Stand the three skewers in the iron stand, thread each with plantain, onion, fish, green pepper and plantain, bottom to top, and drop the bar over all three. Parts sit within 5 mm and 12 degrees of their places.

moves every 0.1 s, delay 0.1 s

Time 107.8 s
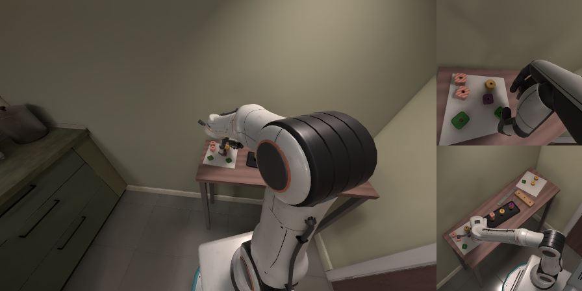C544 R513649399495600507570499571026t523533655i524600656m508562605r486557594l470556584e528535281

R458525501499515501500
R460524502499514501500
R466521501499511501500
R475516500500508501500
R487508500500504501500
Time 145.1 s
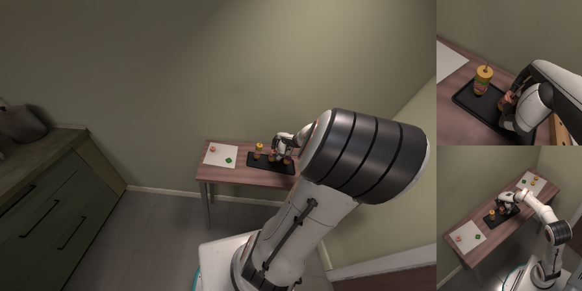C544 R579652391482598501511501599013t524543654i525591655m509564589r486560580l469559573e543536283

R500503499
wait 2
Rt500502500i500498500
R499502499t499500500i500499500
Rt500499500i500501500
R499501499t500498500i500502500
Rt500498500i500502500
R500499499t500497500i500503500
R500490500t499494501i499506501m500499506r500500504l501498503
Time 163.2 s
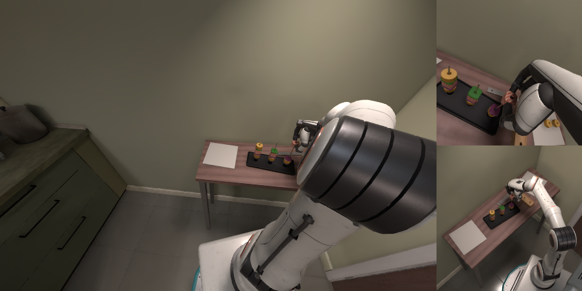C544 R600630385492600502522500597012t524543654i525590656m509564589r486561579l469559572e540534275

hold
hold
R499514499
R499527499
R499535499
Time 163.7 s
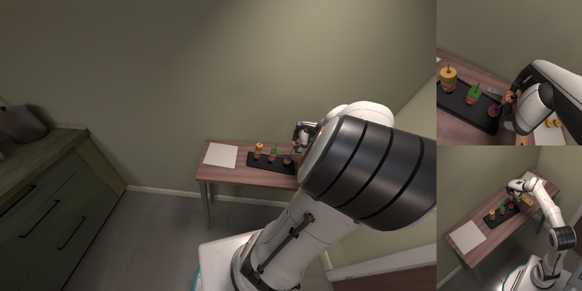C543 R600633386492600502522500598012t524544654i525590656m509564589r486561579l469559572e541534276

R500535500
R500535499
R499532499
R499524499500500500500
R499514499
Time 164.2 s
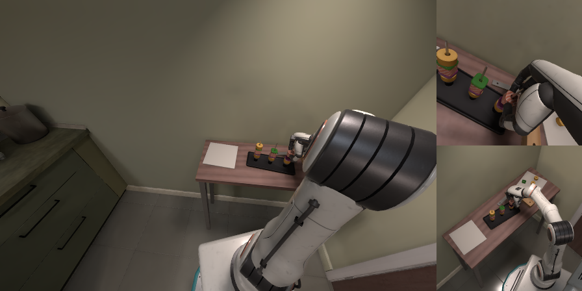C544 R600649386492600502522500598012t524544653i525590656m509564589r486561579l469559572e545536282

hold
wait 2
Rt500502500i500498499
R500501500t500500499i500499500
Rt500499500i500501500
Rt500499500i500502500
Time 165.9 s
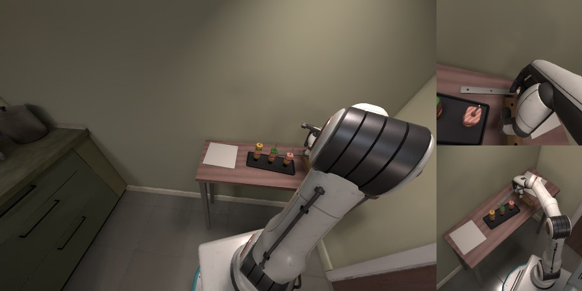C544 R622643392491600504551501586026t524534655i524599656m509562605r486557591l469556581e550538287

R546516513500519499500m500500501l500500502
R545519513500518499500
R546521513500519498500l501499502
R546523513500519497500
R545524513500519497500
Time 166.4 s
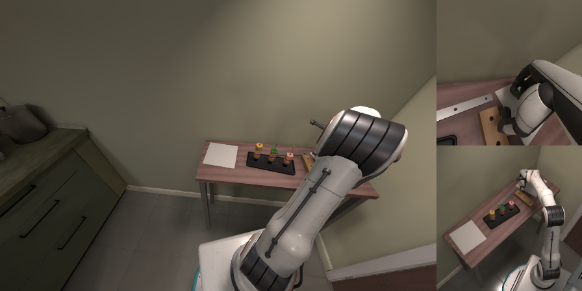C544 R648653399493600506578502563026t524534655i524599656m509562605r486557594l470555584e563546300

R544524512501518498500
R537520510501515498500
R528515507500512498500
R514507504
R504502501500502498500
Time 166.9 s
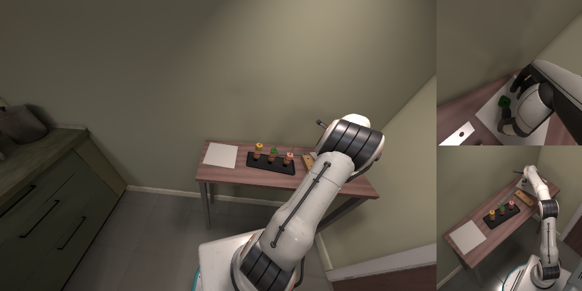C544 R667663405495600508592501540025t524534655i524599656m509562605r486557594l470555585e575559312

hold
hold
hold
hold
R498498499
hold
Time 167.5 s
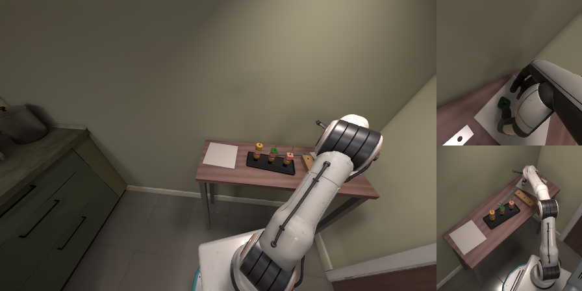C544 R668664405497600508592500539025t524534655i524599656m509562605r486557594l470555585e575560313

hold
hold
R499508499
R499517499
R499518498
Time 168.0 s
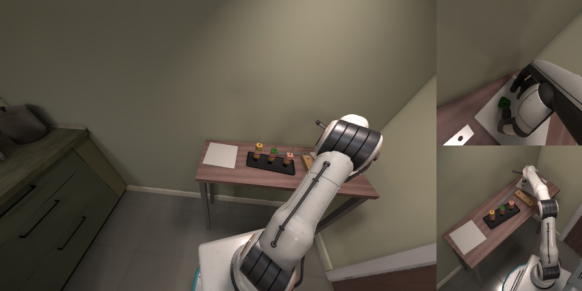C544 R667665405497600508592500539025t524534655i524599656m509562605r486557594l470555585e576560313

R499511499
R499504499
R499500499
hold
hold
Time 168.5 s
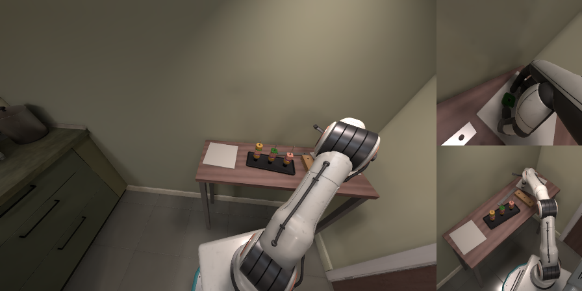C544 R667670405497600508592500539025t524534655i524599656m509562605r486557594l470555585e577562314

Rt500507500i500495500
Rt500512500i501489500
Rt500502500i500499500l500500499
Rt500501499i500499499m500500497r500500497l500501497
Rt500503498i500498498m500499495r500500496l501500496
Rr500500496l501501496
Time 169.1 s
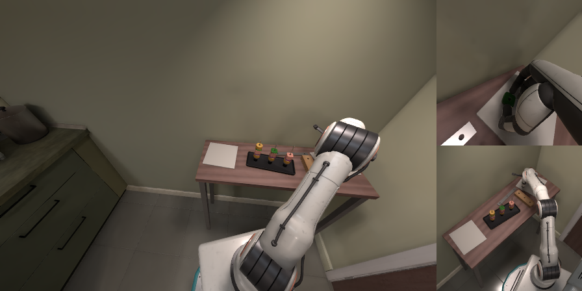C544 R667670405497600508592500539016t524540654i524594656m509562604r486557592l470556583e577562314

R499496499t501504499i501496499m500500495r500500496l501501496
R498490499m500500495r500500496l501501496
R490483497500496500500m500500496r500501496l500501497
R478479493500491500500t500504499i500496499m500500496r499501496l500501497
R468475490500487500500m500500496r499501496l500501497
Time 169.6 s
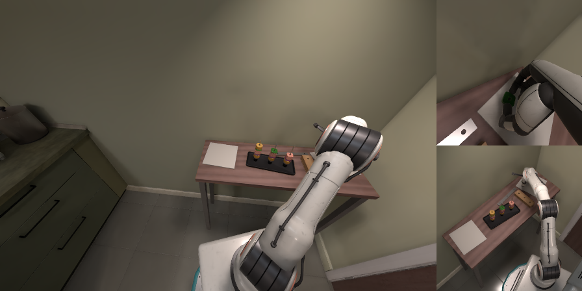C544 R664666404496600508590500543013t524542654i525592655m509561596r486557585l470557577e575560313

R462472488500485500500m500500496r500501496l500501497
R459470488500484500500m500501496r500501497l500501497
R458469487500483501500
R458469487500483502500t501504499m500502498r499502498l500501499
R458469488500483502500
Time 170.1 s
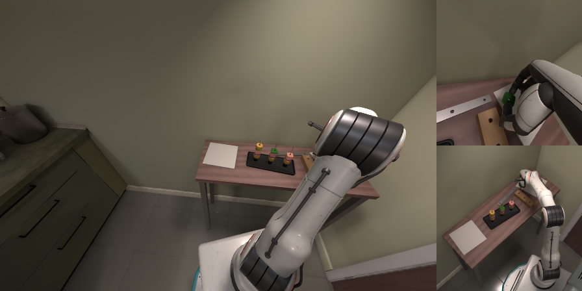C544 R644651398496600507574498567013t524542654i524592655m509563590r486559580l469559572e563546300

R457469488500483502500
R458470488499483502500
R457471488499483502500
R456472487500483502500
R456473487500482502500
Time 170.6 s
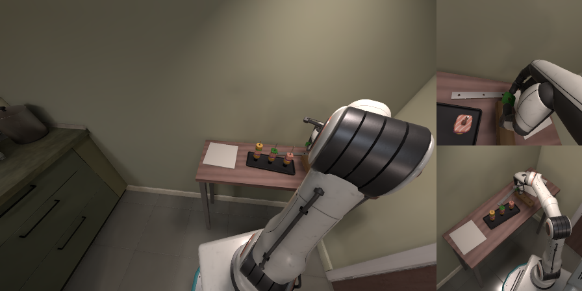C544 R621635392494600504550499586014t525543654i524592655m509564589r486560580l469560572e550537286

R456475487499482502500
R459482488499484502500
R465491490499486502500
R477498494499490502500
R490500497
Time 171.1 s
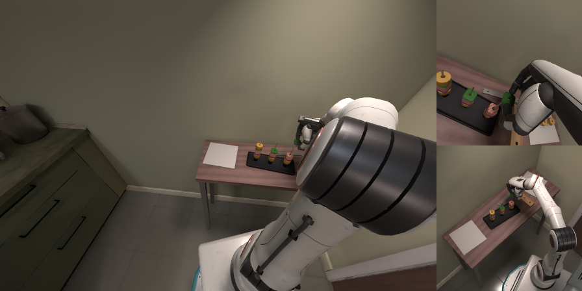C544 R601626386493600502524500597014t525543654i524592655m509564589r486560580l469560572e540534275

hold
R500499500500500501500
R500500500
hold
R500502499
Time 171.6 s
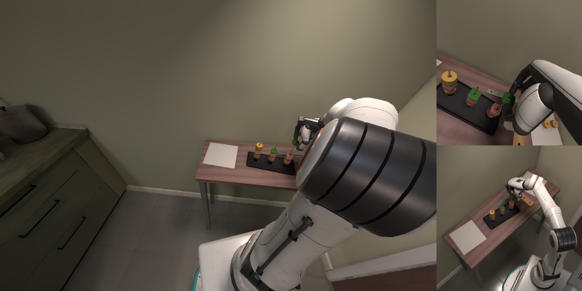C544 R600626386492600502522500598014t525543654i524592655m509564589r486560580l469560572e539534274

R500506499499500500500
R500509499
R500510499
R500510499
R499509499
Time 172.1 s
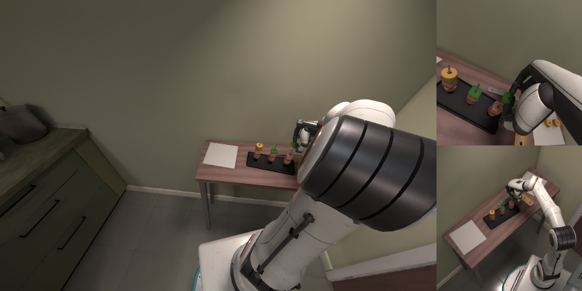C544 R600631385492600501522501598014t525543654i524592655m509564589r486560580l469560572e540534276

R499513500
R499523500
R500530499
R499533499
R499527499
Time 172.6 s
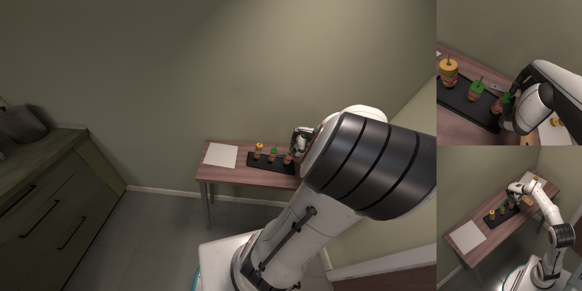C544 R600641385492600501522501598014t525543654i525592655m509564589r486560580l469560572e542535278

R499518499
R500508499
Rt499504499r500502499
hold
hold
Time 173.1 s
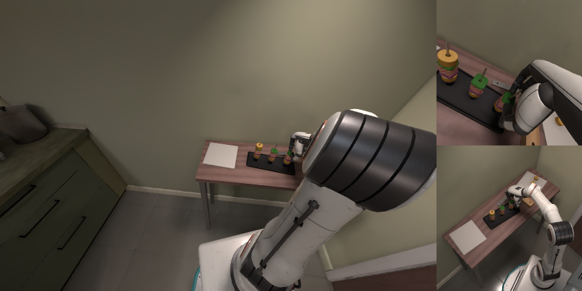C544 R600647385492600501522501598014t524543654i525592655m509564589r486561579l469560572e544535281

Rt500502499i500498500r500499500
R499500500t501500500i500499500
Rt501499500i500501500
Rt500498500i500502500
R500499499t500498500i500502500
R501498499t500497500i500503500
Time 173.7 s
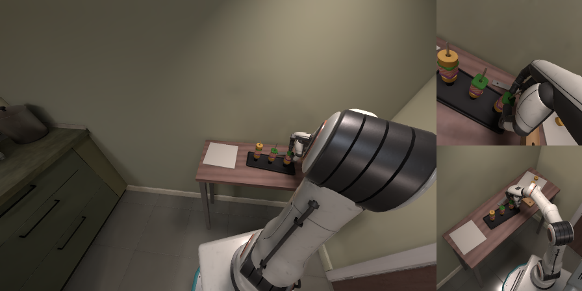C544 R600647385492600501522501598016t524541654i524593655m509564589r486560579l469560572e544535281

R510496498t499493500i499507500m500499506r500500504l501498504
R522495497t499494501i499505501m500499508r500498505l500498504
R536496496t499496501m500500508r500498510l501497508
R546500496500501500500m500500508r500498507l500499505
R550504497t500499500m499499507r500500505l500500504
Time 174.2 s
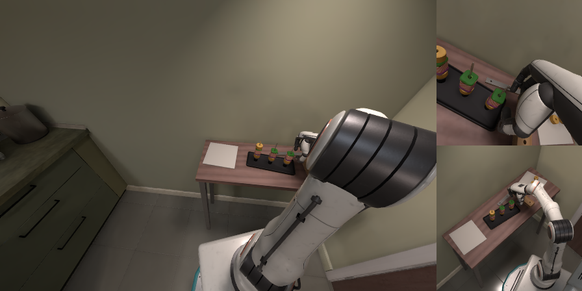C544 R609645384492600501522501598026t524534655i524600656m509563597r486558586l469557577e548536283

R550508497500501500500m499499506r500500503l501500502
R549511499r500500503l501500502
R549513500501501499500l501500502
R548515502r500499502l500500502
R548516503501501499500l500499502
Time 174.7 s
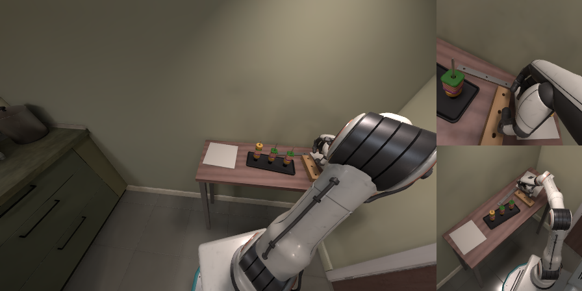C544 R636650383491600501523501597027t524533655i523600656m508562605r486558593l470556583e565543292

R547516505
R547515505
R547515506501501499500l501500500
R546514507501502499500
R537511507
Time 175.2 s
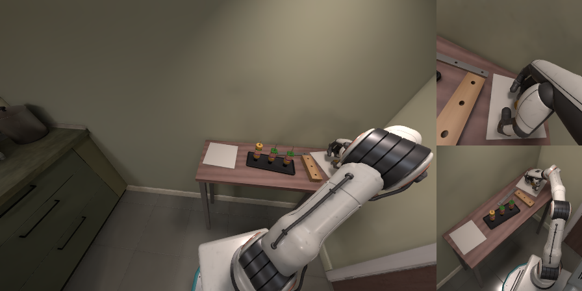C544 R663659386491600501524501597027t524533655i523600656m508562605r486557594l470556585e584558300

R527506506501501498500
R514502504
hold
hold
hold
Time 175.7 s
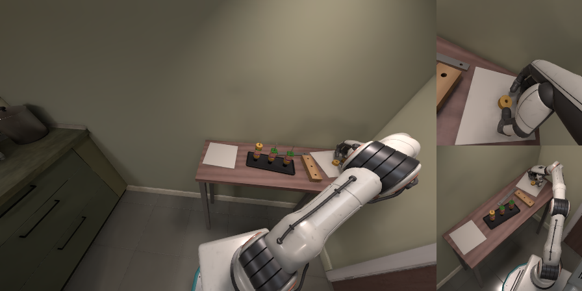C544 R675663388491600502525501597027t524533655i523600656m508562605r486557594l470556584e592569303

hold
hold
hold
R500499500
hold
R499499500
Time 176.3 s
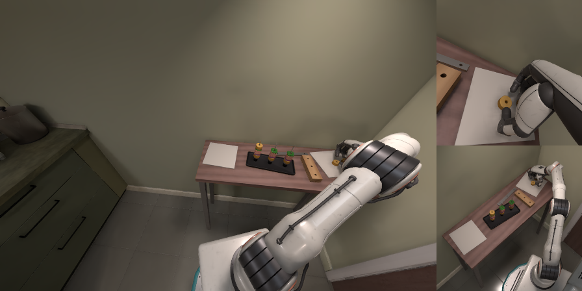C544 R675663389492600502525500597027t524533655i523600656m508562605r486557594l470556584e592568303

hold
hold
R499507499
R499515499
R499516499
R499510500
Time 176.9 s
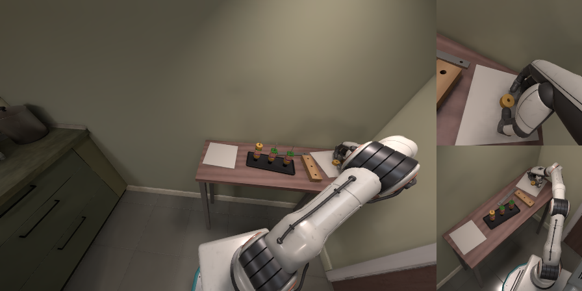C544 R675667389492600502525500597027t524533655i523600656m508562605r486557594l470556584e593569304

R499504500
hold
hold
R500499499t500505500i500497500
Rt501510500i501492500
Rt500502500i500499500
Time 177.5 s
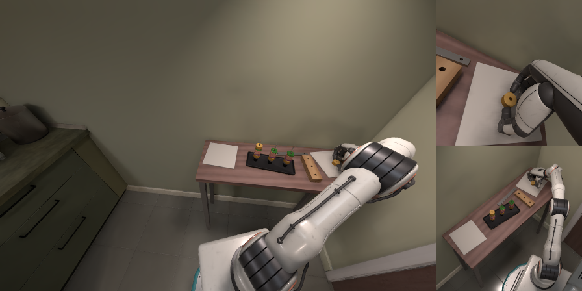C544 R675670389492600502525500597023t524536655i524598656m508562605r486557594l470556584e594570304

Rt500502499i500498499m500500498r500501498l500500499
Rt500503498i500497498m501500495r500500496l500500496
Ri501495499r500500496l501500496
Rt501504499m500500495r500500496l501501496
Rm500500496r500500496l501501496
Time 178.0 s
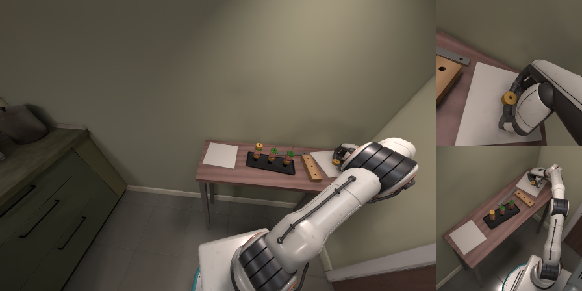C544 R675670389492600502525500597016t524540653i524594656m509562600r486557590l470556581e594570304

R499498500i500496499m500500496r500500496
R498492500t500504500m500500496r500501496l500501497
R495485499m500500496r499501496l500501497
R484478498i501495498m500500496r499501496l500501497
R471473498t501505498m500501496r499501497l500501497
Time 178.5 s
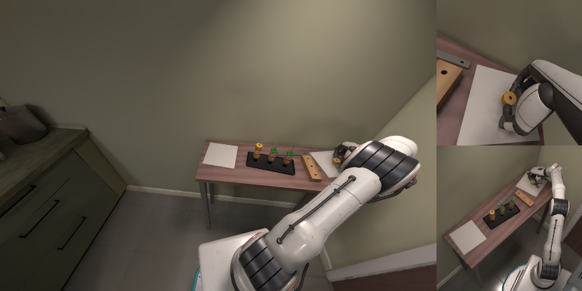C544 R674666388492600502525500597016t524541654i524594656m509562593r486558583l470558575e592569304

R461470499500499500500
R456469498m500502498r500502498l500501498
R453470497
R451471498499499501500
R451472498t500504499m500500499r499502499
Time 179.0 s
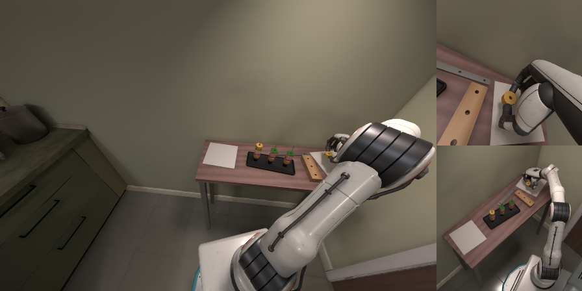C544 R652650388493600503525499597016t524541654i524594656m509564589r486560580l469559572e576552298

R452473498
R452474497
R451474497500498501500
R450474498
R451475498499499501500
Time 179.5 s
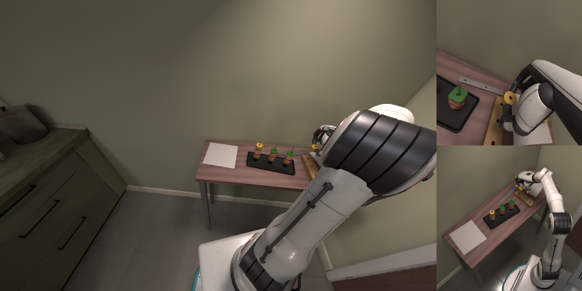C544 R627636387493600503523499597016t524541654i524594656m509564589r485561579l469559572e557540288

R449476498
R451478498499499501500
R459485498
R469491498
R483496499
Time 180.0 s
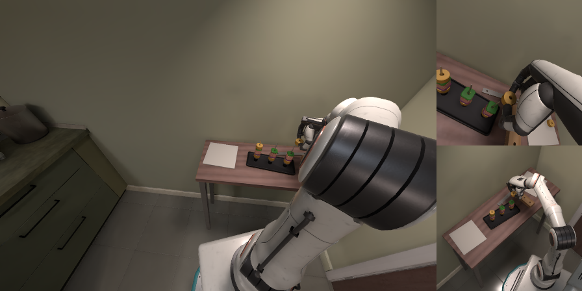C544 R603626386493600502523499597016t524541654i524594656m509564589r485561579l469559572e541534276

hold
hold
hold
R500504499500500501500
R501508498
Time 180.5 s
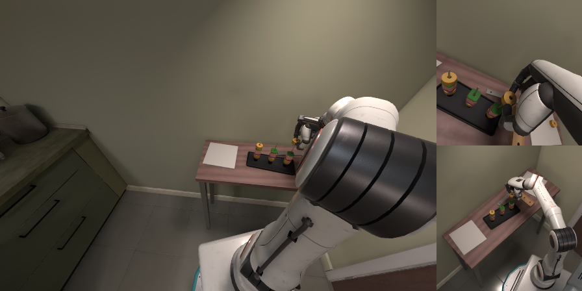C544 R600625386492600502522500597016t524541654i524594656m509564589r485561579l469559572e539534274

R501510498
R500509499
R499509499
R499511499
R499516500
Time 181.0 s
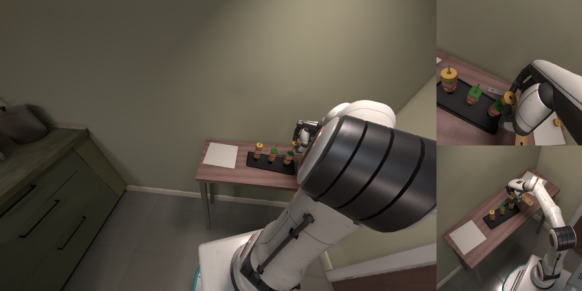C544 R600631385492600502522500597016t524541654i524594656m509564589r485561579l469559572e540534275

R499522500
R499524499
R500524499
R500518499
R499511499
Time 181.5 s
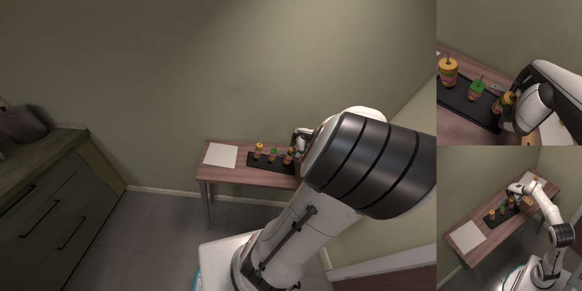C544 R600641385492600501522500597016t524541654i524593655m509564589r485561579l469559572e543535278

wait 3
Rt500502500i500498500
R500499500t500500499i500499500
Rt500499500i500501500
Rt500498500i500502500
R499499499t500498500i500502500
R501498500t500497500i500503500
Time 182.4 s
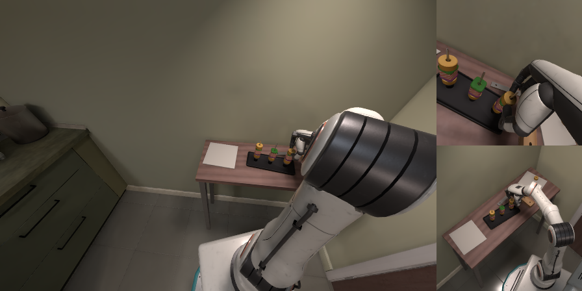C544 R600643385492600502522500597019t524539654i524595656m509564589r485561579l469559572e543535279

R511497500t499495500i499504500m500498506r500498505l501498505
R524496501m500497510l500498504
R538497502m500499512r501496506l501497508
R548499503t500498501m500500509r500498507l501499504
R553504503m500501506r500499506
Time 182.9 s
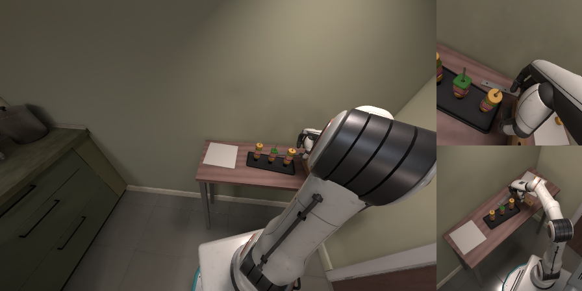C544 R612642386491600501522501598025t523534654i523600656m509562601r486557586l469556579e548536283

R552508503500501500500r500501505l501500502
R552511503m500500502r500500503
R550512503501501499500r500500503l500500502
R551514503l500500503
R551515503
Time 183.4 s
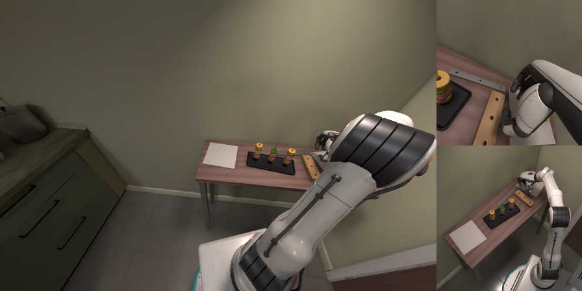C544 R641647388491600501523501597027t523532655i523600656m509562605r486557593l469556582e566545294

R550516503501501499500
R549516503
R548516503
R550516503501502498500
R550516504
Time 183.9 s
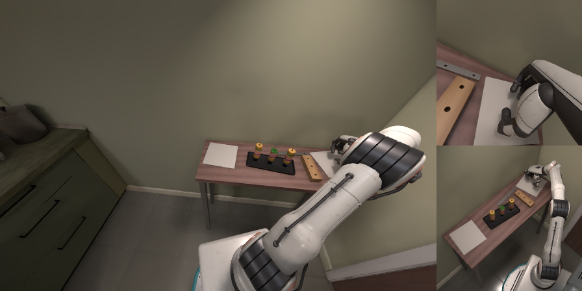C544 R668657390491600501523501597027t523532655i523600656m509562605r486557594l469556584e586561302

R548514503
R540510503
R530506502
R516502502
hold
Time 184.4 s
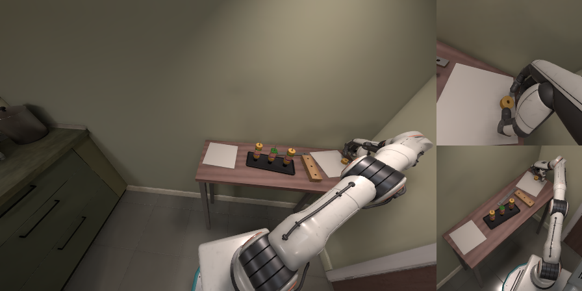C544 R690663391491600502525501597027t523532655i523600656m509562605r486557594l469556584e602584306

hold
hold
R499506500
R499514500
R499516500
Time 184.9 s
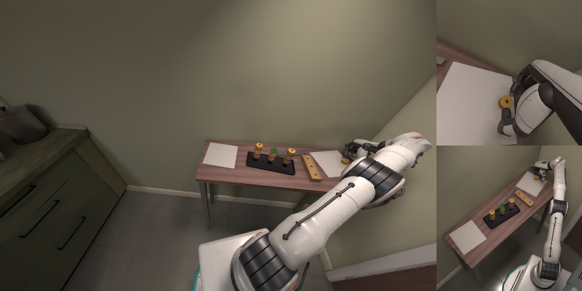C544 R690665391492600502525500597027t523532655i523600656m509562605r486557594l469556584e603586307

R499510500
R499504499
R499501499
hold
hold
Rt501508500i501495501
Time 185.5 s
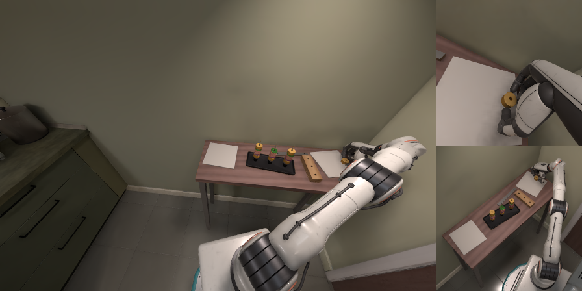C544 R690670391492600502525500597027t523532655i523600656m509562605r486557594l469556584e603587307

Rt501512500i501490501
Rt500503499i500499500
Rt500502498i500499498m500500497r500501497l501500498
Rt500503498i500497498m500499495r500500496l501501496
Rt501504499r500500496
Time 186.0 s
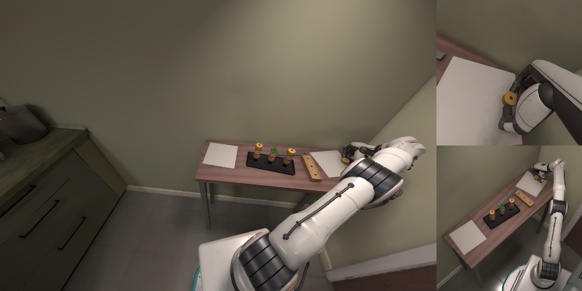C544 R690670391492600502525500597017t524540654i524595656m509562604r486557592l470556583e603587307

R499495500t501504499m500500495r500500496l501501496
R498489500t501504499i501496499m500500495r500500496l501501497
R491482500m500500496r500501496l500501497
R478476499t500504499m500500496r500501496l500501497
R466472499m500500496r500501496l500501497
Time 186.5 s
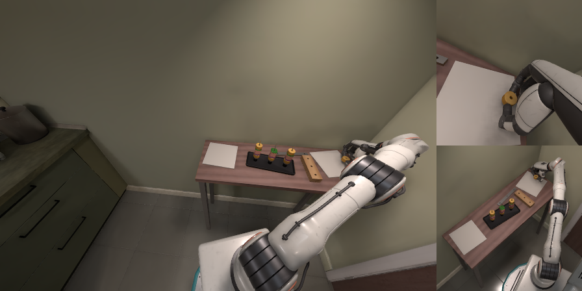C544 R688665391492600502525500597015t524541654i525594656m509561596r486558586l470558577e602584306

R458471499m500500496r499501496l500501497
R453472499m500501497r499501497l500501497
R452473499499499500500
R452475500i500495498m500502498r500502498
R451476500499499501500
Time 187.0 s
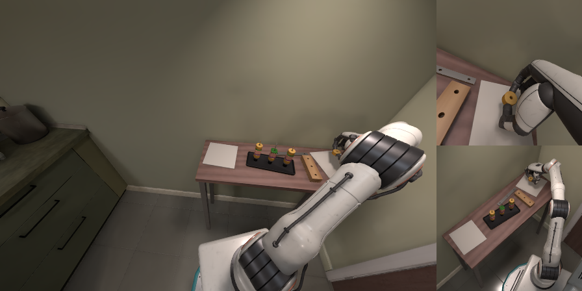C544 R665650391493600503525499597015t524542654i525594656m509562591r486559581l469560573e585560302

R451477499
R450477500
R450478500
R449478500
R449479499
